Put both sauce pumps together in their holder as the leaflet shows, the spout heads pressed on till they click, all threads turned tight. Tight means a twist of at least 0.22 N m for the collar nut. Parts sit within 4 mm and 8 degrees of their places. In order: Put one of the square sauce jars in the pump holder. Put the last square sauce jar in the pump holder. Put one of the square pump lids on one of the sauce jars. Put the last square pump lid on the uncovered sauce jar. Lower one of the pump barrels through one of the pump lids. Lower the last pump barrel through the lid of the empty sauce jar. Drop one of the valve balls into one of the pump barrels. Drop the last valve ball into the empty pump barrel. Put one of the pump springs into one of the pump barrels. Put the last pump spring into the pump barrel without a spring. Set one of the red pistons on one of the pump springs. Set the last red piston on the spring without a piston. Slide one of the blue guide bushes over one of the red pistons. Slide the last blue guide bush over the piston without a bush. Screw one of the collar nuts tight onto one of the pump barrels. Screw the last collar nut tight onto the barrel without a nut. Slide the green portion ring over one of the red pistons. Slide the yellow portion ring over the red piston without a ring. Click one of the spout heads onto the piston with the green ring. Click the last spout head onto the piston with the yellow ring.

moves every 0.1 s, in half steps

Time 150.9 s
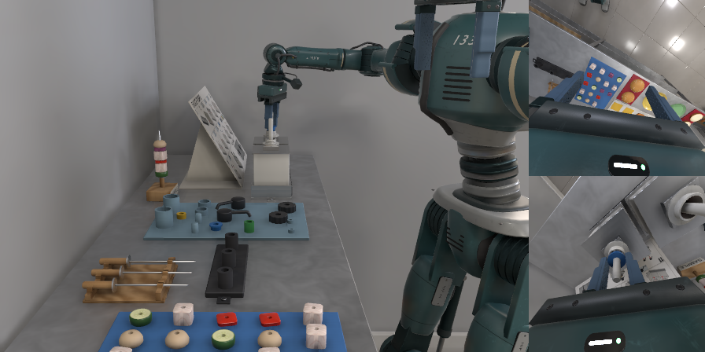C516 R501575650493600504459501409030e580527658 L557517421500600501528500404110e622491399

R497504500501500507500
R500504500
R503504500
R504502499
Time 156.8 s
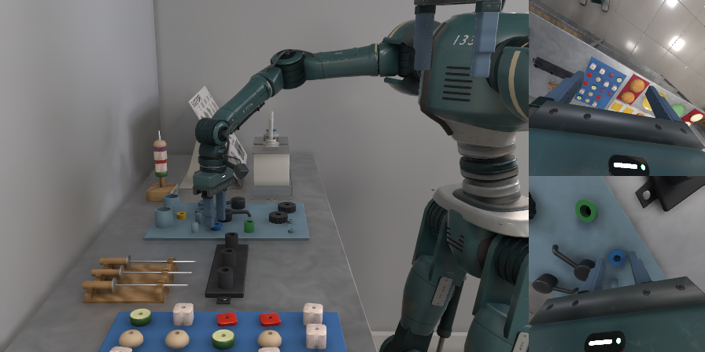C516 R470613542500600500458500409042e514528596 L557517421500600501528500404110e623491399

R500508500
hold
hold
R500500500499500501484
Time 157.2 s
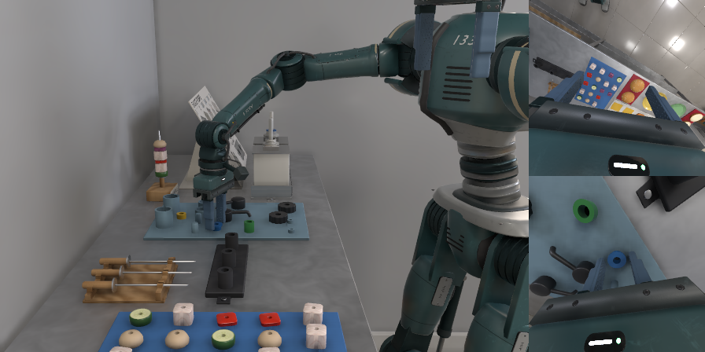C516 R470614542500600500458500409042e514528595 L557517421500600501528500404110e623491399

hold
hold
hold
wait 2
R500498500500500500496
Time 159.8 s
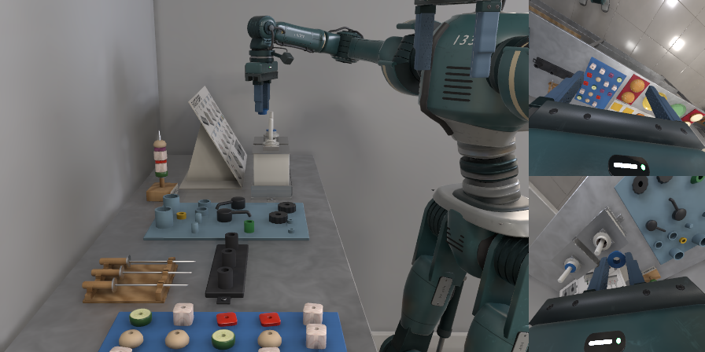C516 R496556612499600499459499409029e559516652 L557517422500600501528500404110e622491399

R511500533
R505514517
R501514507
hold
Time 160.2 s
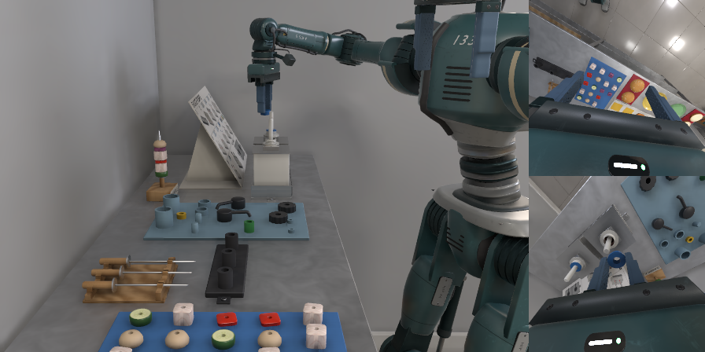C516 R497557616500600500459500409029e562518654 L557517421500600501528500404110e623491399

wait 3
R511502506
R522504515
R522508515
R515514511
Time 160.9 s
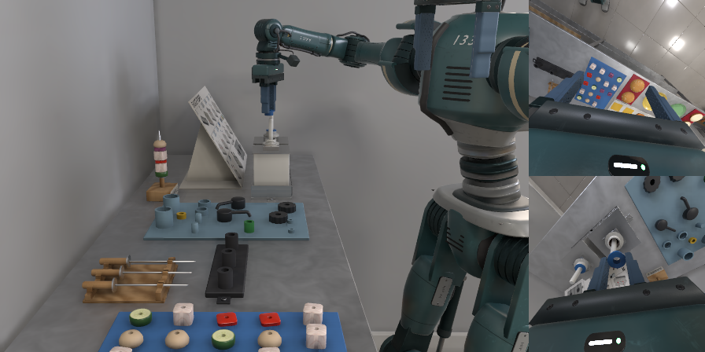C516 R501558618500600500458500409029e566520655 L557517422500600501528500404110e622491399

R507518505
R501520501
R500526500
R501536501
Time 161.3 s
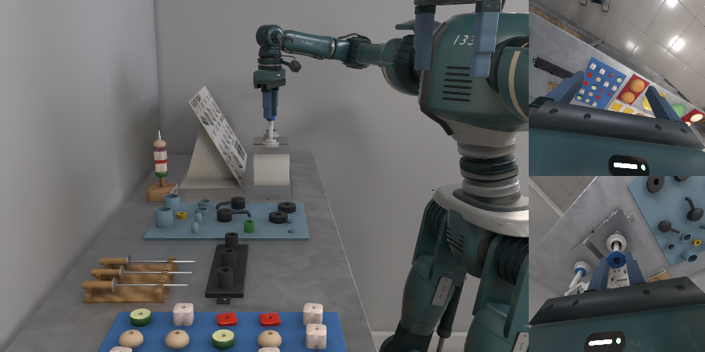C516 R501562619500600500459500409029e567520656 L557517421500600501528500404110e622491399

R500546500
R501550499
R501544499
R500532500
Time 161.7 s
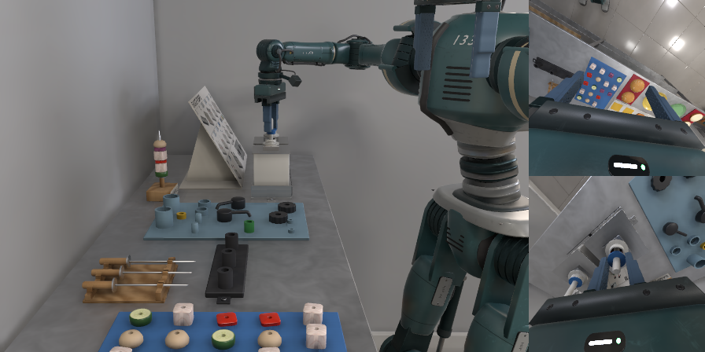C516 R502572619500600500459500409029e568521656 L557517421500600501528500404110e622491399

R500516500
hold
hold
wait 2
R499500501499500496500
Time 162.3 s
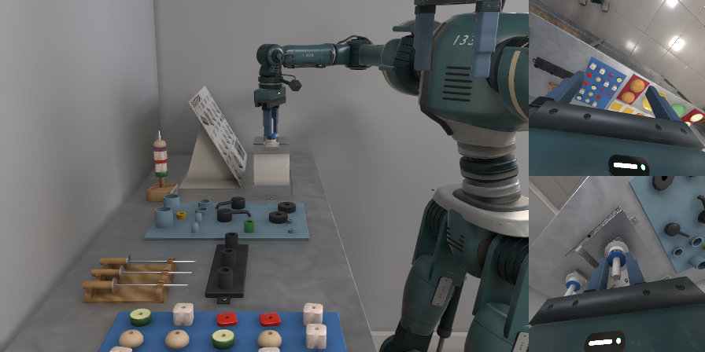C516 R502574619500600500459500409029e568521656 L557517421500600501528500404110e622491399

R499500501498500491500
R499502499495500488500
R501502499495500488500
R500504500496500490500
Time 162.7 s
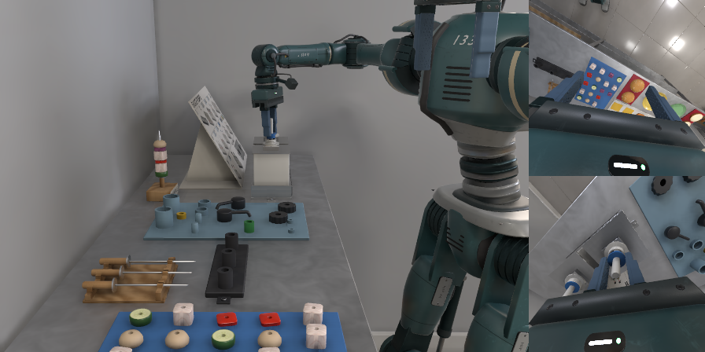C516 R501574619506600497459500409029e566520655 L557517421500600501528500404110e622491399

R500504500497500494500
R500504500
R499502501499500499500
R497502503
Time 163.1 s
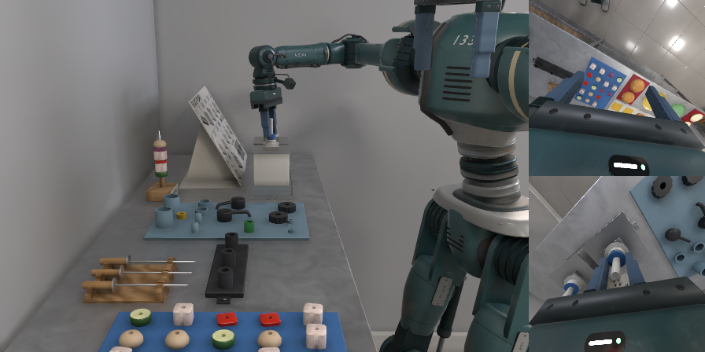C516 R501575619510599495459500409029e564520655 L557517421500600501528500404110e622491399

R497502503500500500500
R499504501503500506500
R500504500505500512500
R501506499507500513500
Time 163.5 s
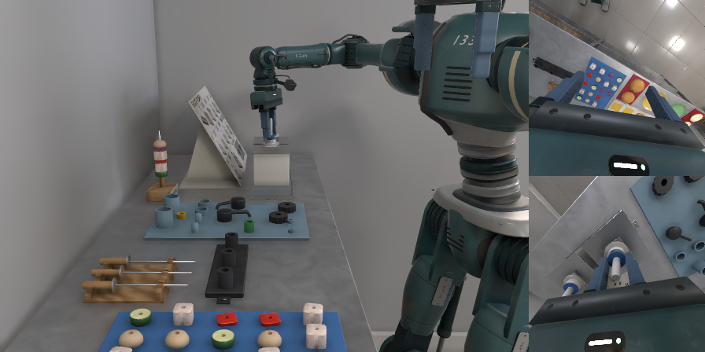C516 R501576619506600497459500409029e566520655 L557517421500600501528500404110e622491399

R503506497505500512500
R501504499504500507500
hold
R500500500
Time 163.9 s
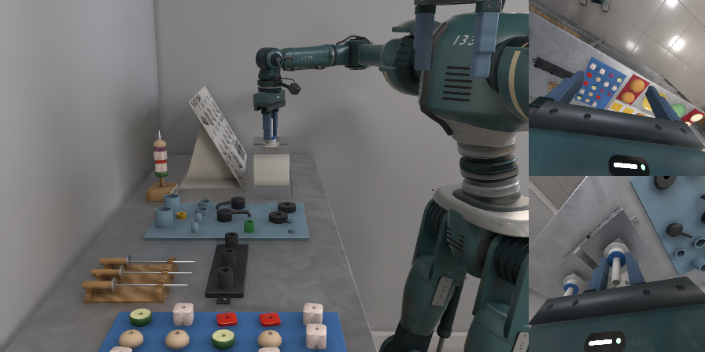C516 R501577619501600500459500409029e568521656 L557517421500600501528500404110e622491399

hold
R500500500500500500528
R500500500
hold
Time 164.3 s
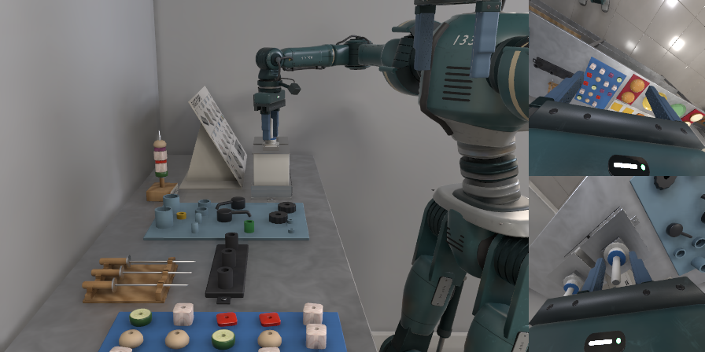C516 R501577619501600500459500409047e568521656 L557517421500600501528500404110e622491399

hold
hold
hold
R500498500
R500484500
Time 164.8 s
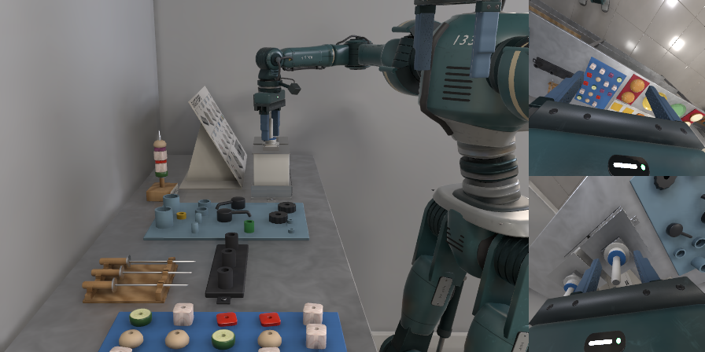C516 R501577619501600500459500409057e568521656 L557517421500600501528500404110e622491399

R500464500
R500446500
R501438499
R502442496
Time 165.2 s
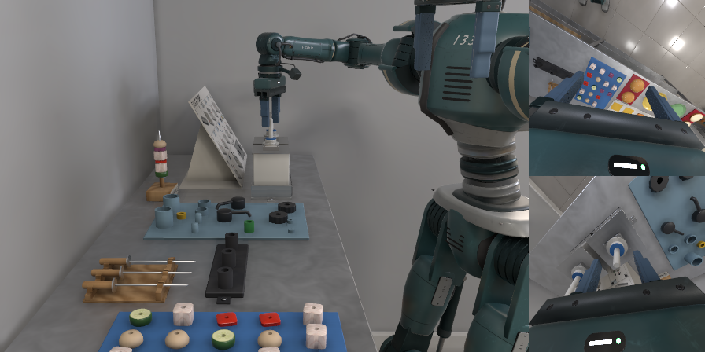C516 R502565619500600500459500409057e567521656 L557517421500600501528500404110e622491399

R507456490
R518486475500504500500
R526516457500508500500
R525542436500510500500
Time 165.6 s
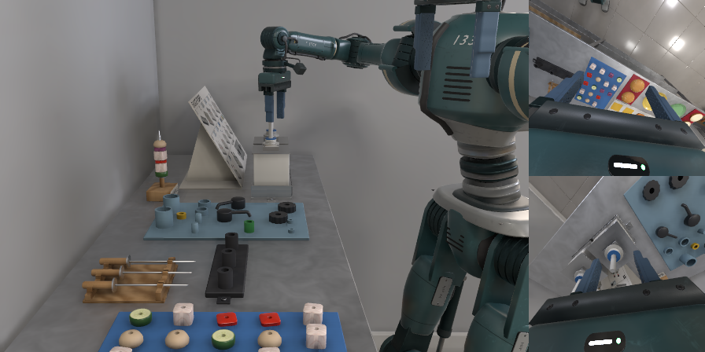C516 R506564612500600500455500411057e567520656 L557517422500600501528500404110e622491399

R518558419500512500500
R508566411500512500500
R502570411499514499500e442480475 Le500500500
R502572414499514501500
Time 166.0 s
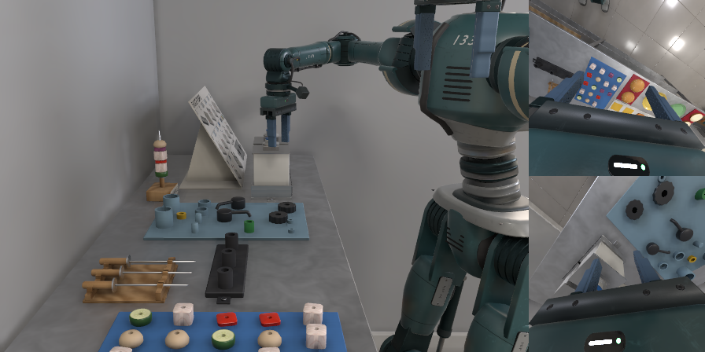C516 R507576596501600501448501414057e558518652 L557517421500600501528500404110e622491399

R505570417499512501500
R515578421500510500500
R517582430499510501500
R519582447499508501500
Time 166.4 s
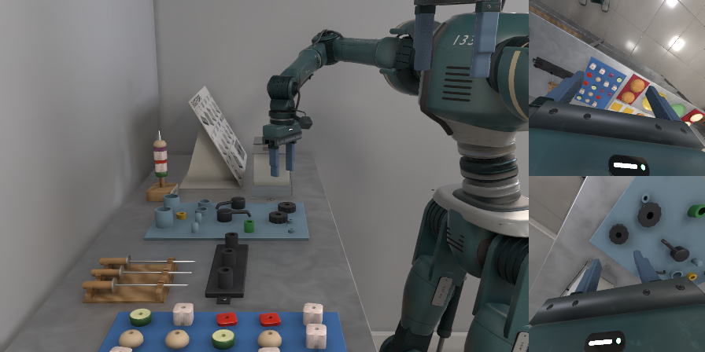C516 R510594578500600500441501420057e544516644 L557517421500600501528500404110e622491399

R520574465499506501500
R512556484
R506538495e486504485
R500518500e492496491
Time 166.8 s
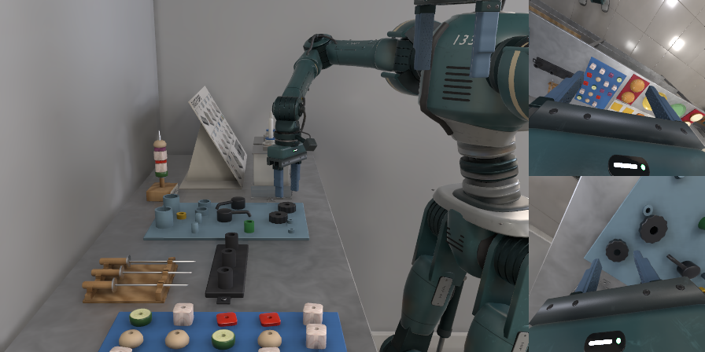C516 R513605575500600500439500421057e538519639 L557517422500600501528500404110e622491399

Re499500499
R500500500
hold
hold
hold
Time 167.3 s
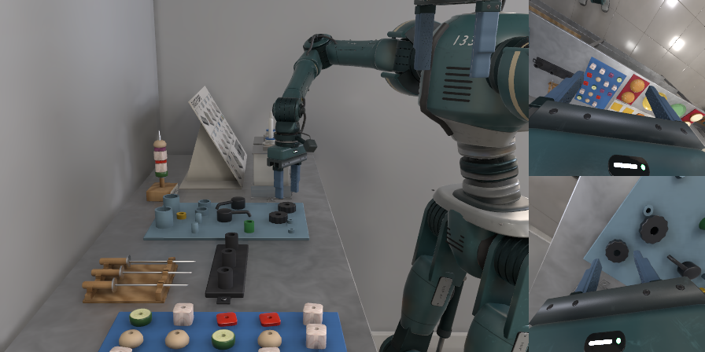C516 R512605575500600500439500421057e538519639 L557517422500600501528500404110e622491399

R500514500500502500500
R500528500500504500500
R501538501500504500500
R501538501
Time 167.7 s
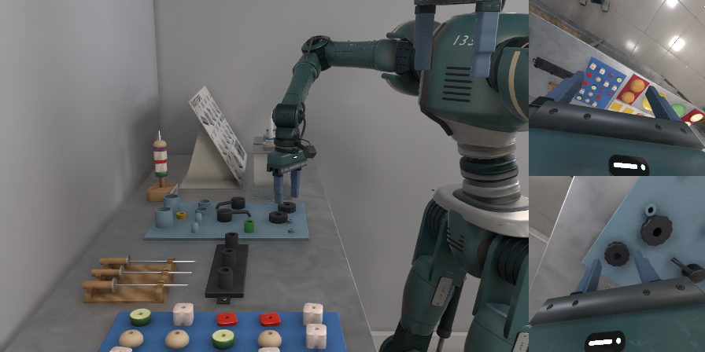C516 R512609575500600500438500422057e537520638 L557517421500600501528500404110e622491399

R501534501
R500526500
R500516500
hold
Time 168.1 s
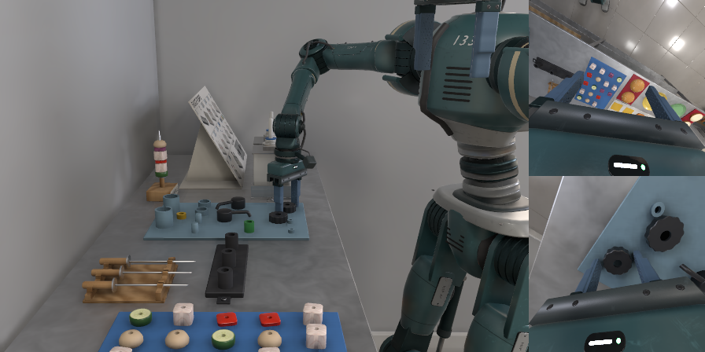C516 R513616575500600500437500422057e535522637 L557517421500600501528500404110e622491399

R500500500
hold
R500498500500500500484
hold
R500500500
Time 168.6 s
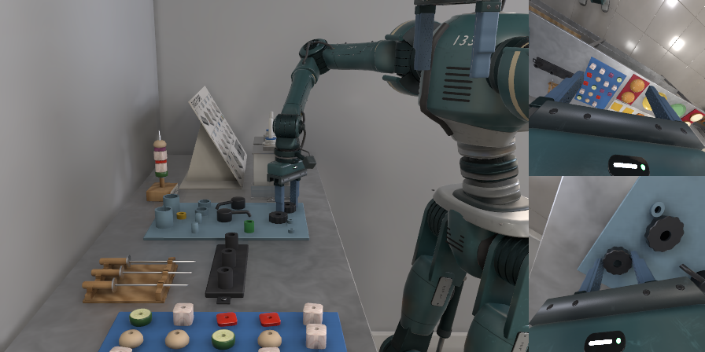C516 R512616575500600500437500422045e535522637 L557517421500600501528500404110e622491399

hold
R500498500
R500484500
R500464500
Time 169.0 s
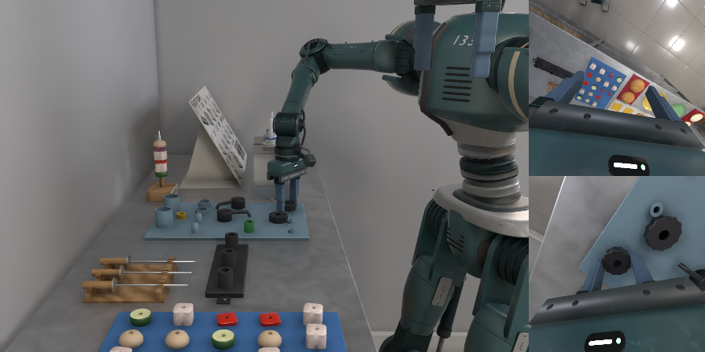C516 R513613575500600500437500422045e536522637 L557517421500600501528500404110e622491399

R503438506
R505416514
R507404531
R511404547
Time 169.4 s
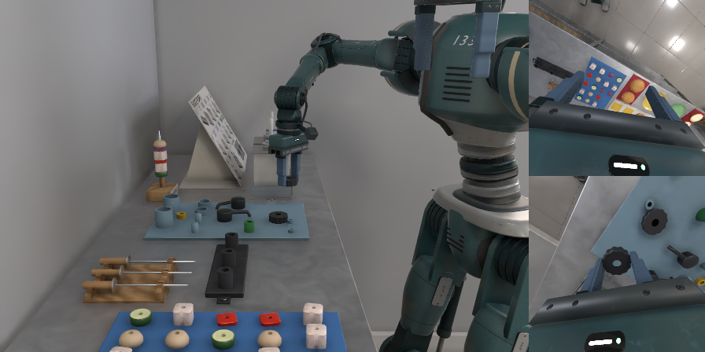C516 R514596580500600500437499422045e544518644 L557517421500600501528501404110e622491399

R514410563500502497500
R515416576
R513426586
R512434593
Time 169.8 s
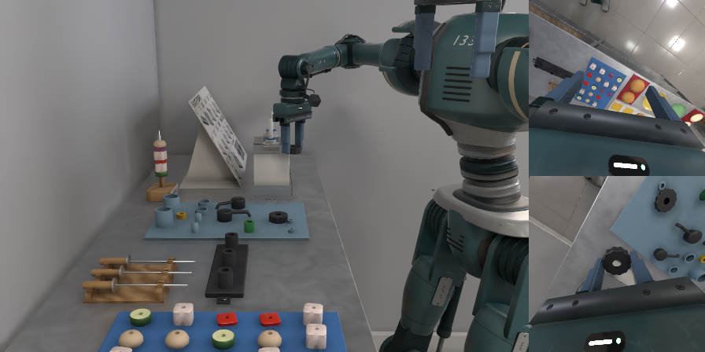C516 R517579596500600499437500423045e562520654 L557517421500600501528501404110e622491399

R508442598
R503446603
R495450605e558526510
R485452606e539524505
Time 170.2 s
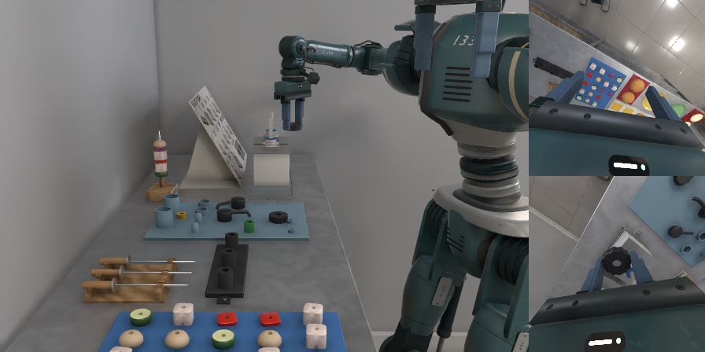C516 R517568617500600499437500423045e578526658 L557517421500600501528501404110e622491399

R474456605e517512501
R463458602
R448464594
R433468586
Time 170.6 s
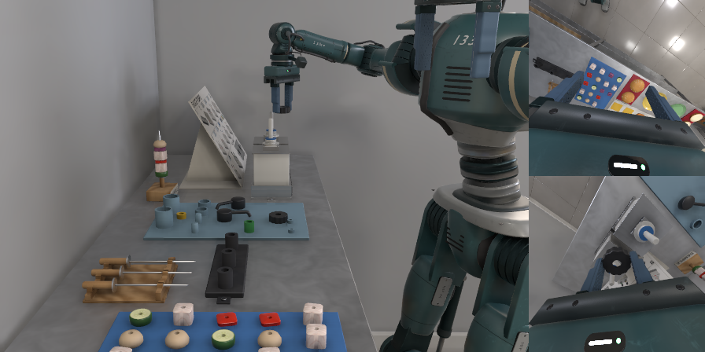C516 R508559637501600499437500423045e579526658 L557517421500600501528500404110e622491399

R428478572
R428488555
R445500534
R464508520
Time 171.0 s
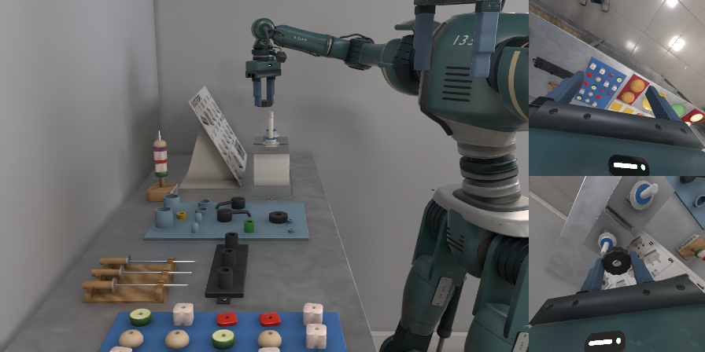C516 R496557646501600499437500423045e569521656 L557517421500600501528500404110e623491399

R483508511
hold
hold
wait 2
R511502503
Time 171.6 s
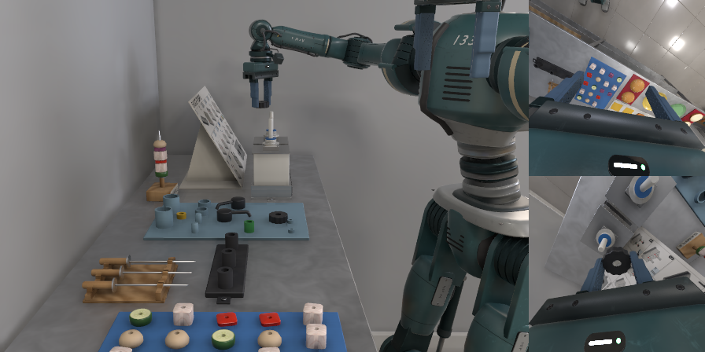C516 R494558647500600500437500423045e568520656 L557517421500600501528500404110e622491399

R527504508
R536508510
R535514511
R522520507e521520502
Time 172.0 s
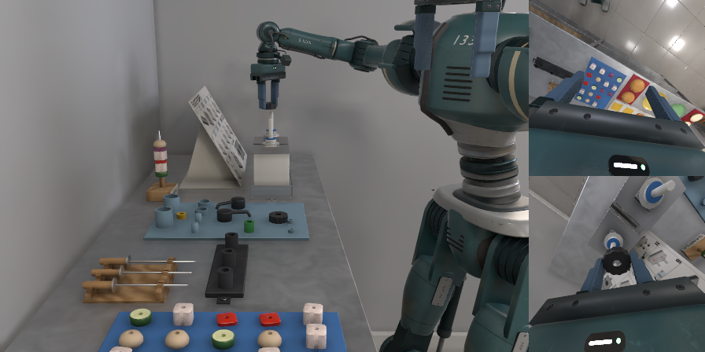C516 R501560649500600500437500423045e574523657 L557517422500600501528500404110e622491399

R508526503e513514502
R500524500
R500520500
R500518500
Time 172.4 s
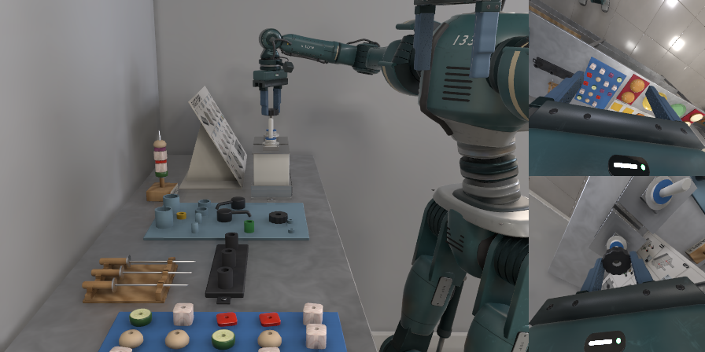C516 R502564649500600500437500423045e576525658 L557517421500600501528500404110e622491399

R500522500
R500534500
R500542500
R500538500
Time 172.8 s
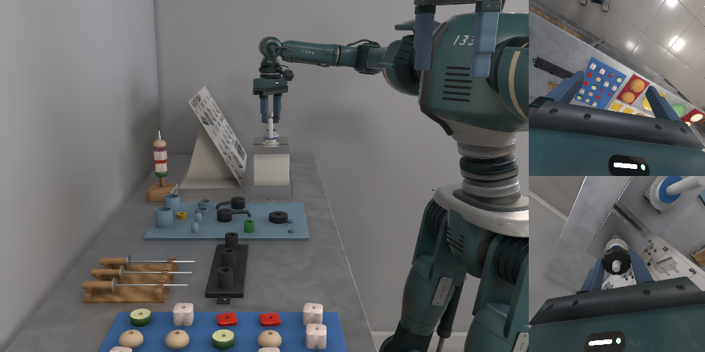C516 R502570649501600500437500423045e577525658 L557517421500600501528500404110e622491399

R500528500
R500514500
hold
hold
hold
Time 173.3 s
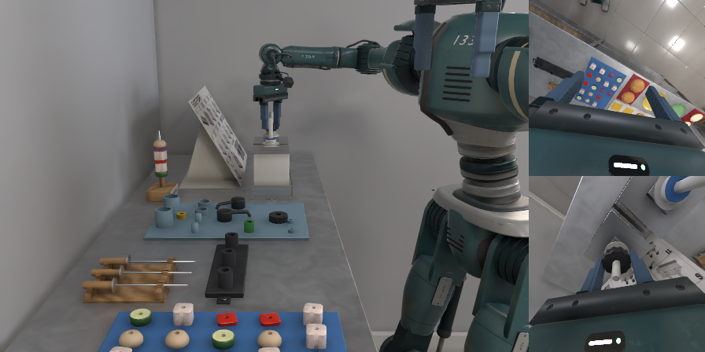C516 R501575649500600500437500423045e577525658 L557517421500600501528500404110e622491399

hold
R500504500
R501508499
R501510499
R500510500
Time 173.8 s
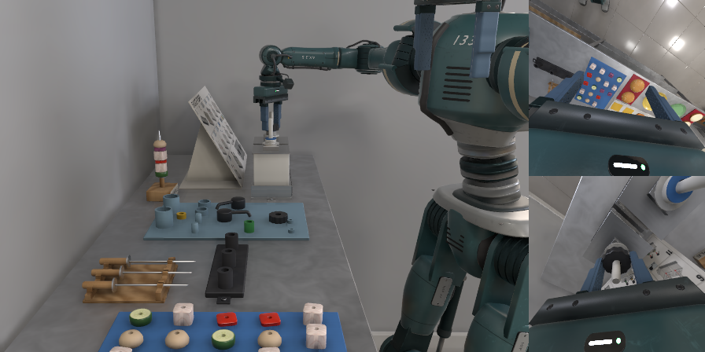C516 R502576649500600500437500423045e577525658 L557517421500600501528500404110e622491399

hold
R500502500
hold
hold
R500502500500544500500
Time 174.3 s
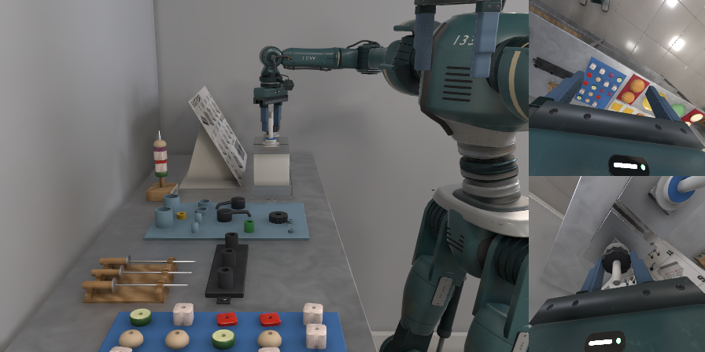C516 R502577649500600500437500423045e577525658 L557517421500600501528500404110e622491399

R500502500500588500500
R500502500501608499500e499504499
R500502500501610499500
R500502500500612500500
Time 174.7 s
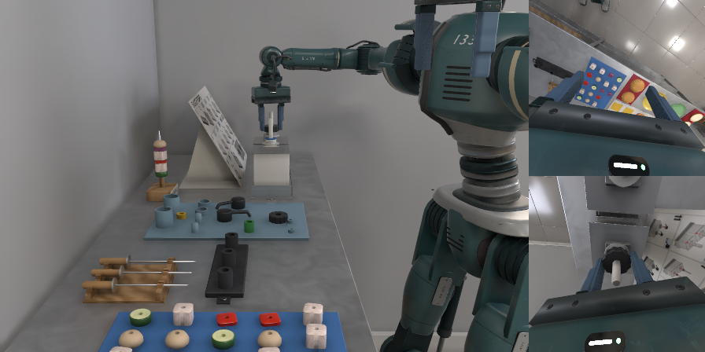C516 R502577649500600500402500481045e577525658 L557516421500600501528500404110e623491399

R500502500500612500500
R500502500500612500500e500502500
R500502500501612499500
R500502500501612499500
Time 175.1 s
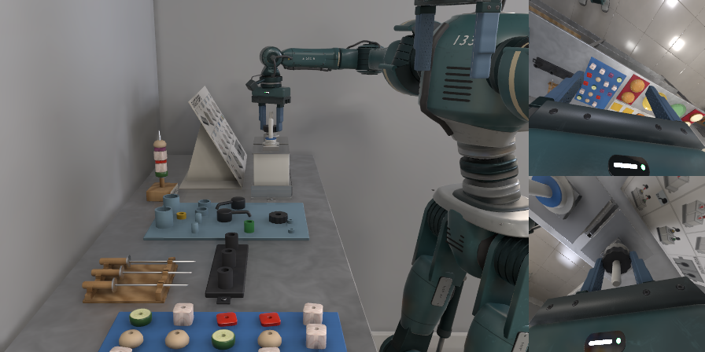C516 R502577649500600500418500557045e577525658 L557517421500600501528501404110e622491399

R500502500500612500500e499506499
R500502500500612500500
R499502501500610500500
R499502501501610499500
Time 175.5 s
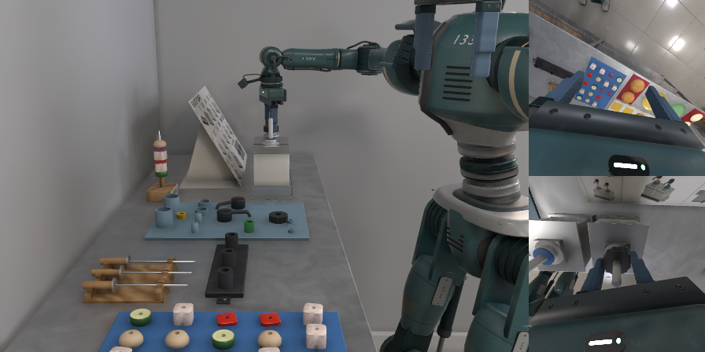C516 R502577650500600500483500599045e577525658 L557517422500600501528500404110e623491399

R500502500501612499500
R500502500500612500500e500502500
R500502500500612500500
R500502500500612500500
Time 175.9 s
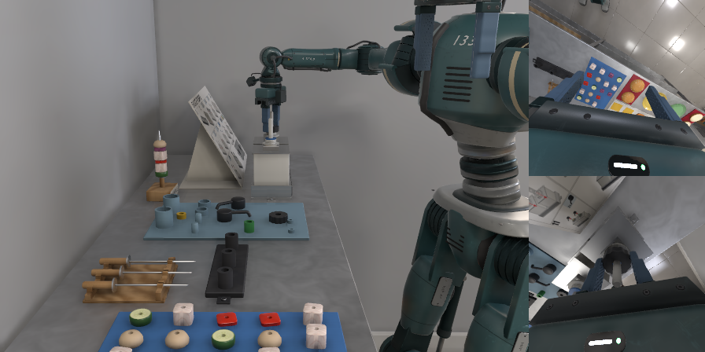C516 R502577650500600500559500581045e577525658 L557517421500600501528501404110e622491399

R500502500501612499500e499504499
R500502500500610500500
R500502500500610500500
R500502500500612500500
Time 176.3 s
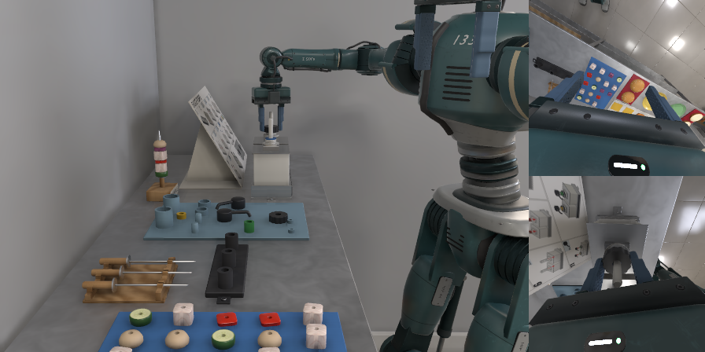C516 R502577650500600500599500515045e577526658 L557517421500600501528500404110e622491399

R500502500501612499500e500500500
R500502500500612500500
R500502500500612500500
R500502500500612500500e499506499
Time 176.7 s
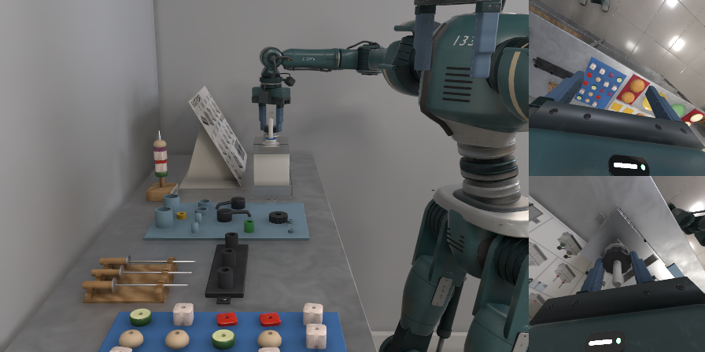C516 R502577650500600500580500440045e578525658 L557517421500600501528501404110e622491399

R501502499500604500500
R500502500500566500500
R500502500499526499500
hold
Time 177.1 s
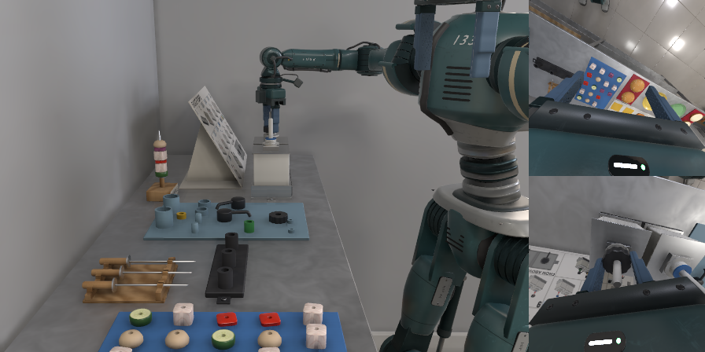C516 R502577650500600500541500409045e577526658 L557517421500600501528500404110e622491399

R501502499500500500500
hold
hold
R500502500499500499511
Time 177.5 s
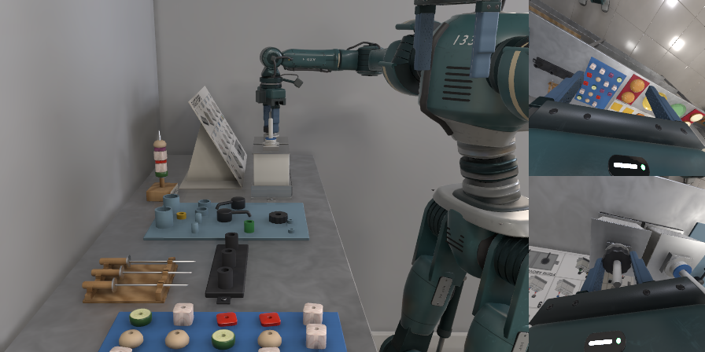C516 R502577650500600500541500409045e578526658 L557517422500600501528500404110e622491399

hold
hold
hold
R500500500501492501500
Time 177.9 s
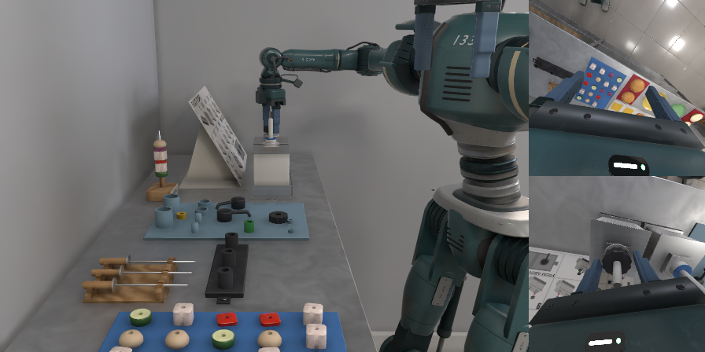C516 R502577650500600500541499409056e577526658 L557517421500600501528500404110e622491399

R500500500500454500500
R500498500500412500500
R499498499500390500500
R499498499500386500500e499506499
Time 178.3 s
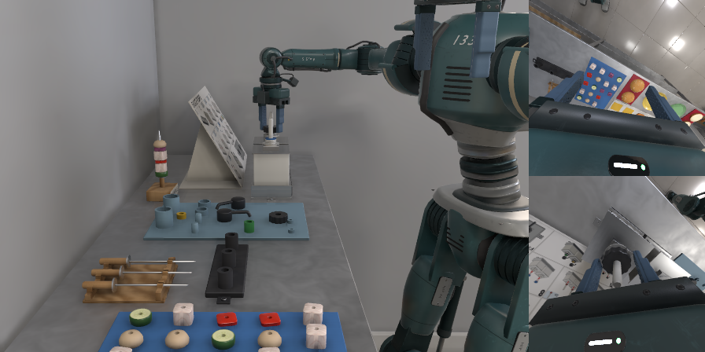C516 R502577649500600500581500441056e577525658 L557517421500600501528500404110e622491399

R500500500500386500500
R499500501500386500500
R501502501499384499500
R500500500499384499500
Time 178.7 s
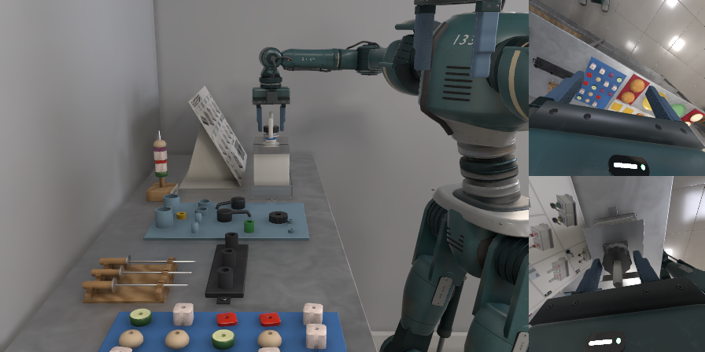C516 R502577650500600500598500519056e577525658 L557517422500600501528500404110e623491399

R500500500499386501500e500502500
R499498499499386501500
R500500500500384500500
R500500500500384500500e499504499
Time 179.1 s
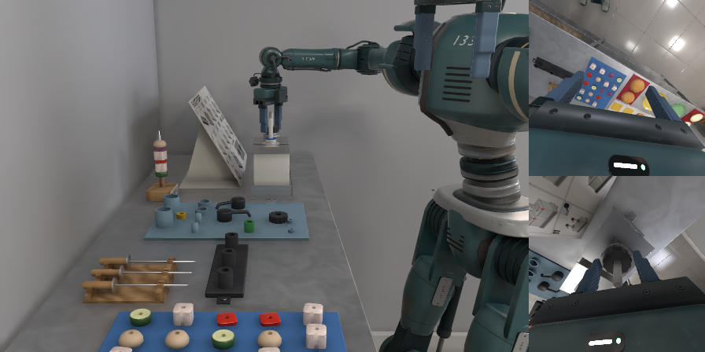C516 R501577649500600500553500585056e577525658 L557517421500600501528500404110e622491399

R500500500500386500500
R500500500499386501500
R501502501499384499500
R500500500499386499500
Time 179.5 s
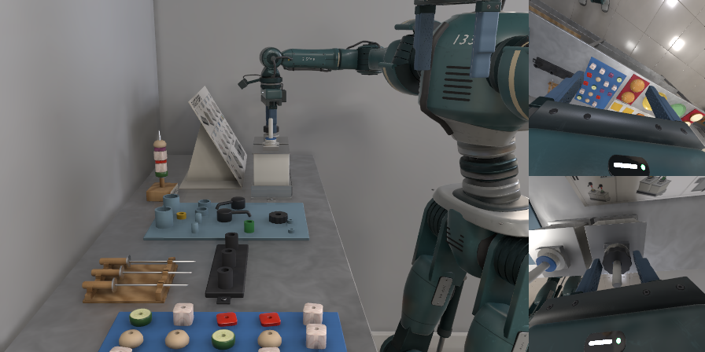C516 R502577650500600500474500597056e577525658 L557517421500600501528500404110e623491399

R499498499500386500500e500502500
R500500500499384501500
R500500500499384501500
R500500500500386500500
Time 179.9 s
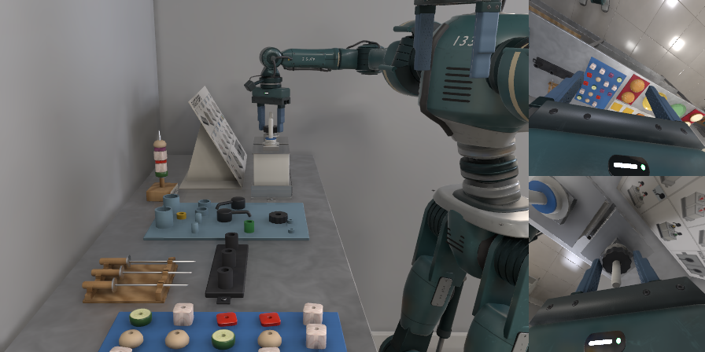C516 R501577649500600500411500546056e577525658 L557517421500600501528501404110e622491399

R500500500500386500500e499504499
R500500500499386499500
R500500500499386499500
R500500500500384500500
